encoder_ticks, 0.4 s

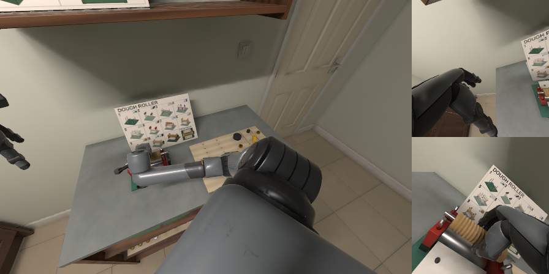R joints 18 31 -43 99 -13 -81 82, 591 -199 116, 17 -11 -98, 84 -51 20, 37, tips 16 21 123, 26 74 124, 6 74 124, -14 43 56. L joints 92 57 -67 92 -107 79 -124, 605 58 430, 0 0 -100, -100 0 0, 96, tips 17 13 122, 29 -106 123, 6 -107 125, -18 -107 121. Torso joints 756. Base. Head -53 47. Camera 99 -64 711, 41 -54 -73, -80 -61 0
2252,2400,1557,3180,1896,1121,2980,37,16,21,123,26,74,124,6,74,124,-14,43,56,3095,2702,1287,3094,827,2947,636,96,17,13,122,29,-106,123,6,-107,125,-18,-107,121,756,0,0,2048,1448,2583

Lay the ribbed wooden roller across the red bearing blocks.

2251,2397,1555,3175,1891,1126,2984,22,20,54,112,25,58,120,6,59,119,-13,43,56,3095,2702,1287,3096,827,2947,637,96,17,13,122,29,-106,123,6,-107,125,-18,-107,121,756,0,0,2048,1448,2583
